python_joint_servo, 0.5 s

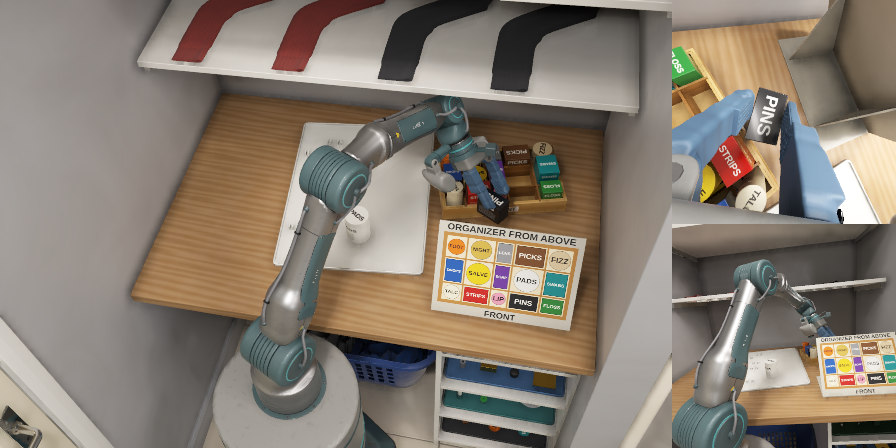R joints 23 29 83 -39 77 -72, 504 -367 128, -31 -54 -78, -88 48 2, 37. Torso joints 12. Base. Camera -626 -467 1526, 56 25 -79, 29 -95 -9
arm.servo_j([0.401, 0.515, 1.452, -0.688, 1.337, -1.256])
arm.gripper.move(0.037)
torso.move(0.012)
base.move(0.000, 0.000, 0.000)

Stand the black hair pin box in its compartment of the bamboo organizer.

arm.servo_j([0.508, 0.530, 1.426, -0.671, 0.841, -1.908])
arm.gripper.move(0.034)
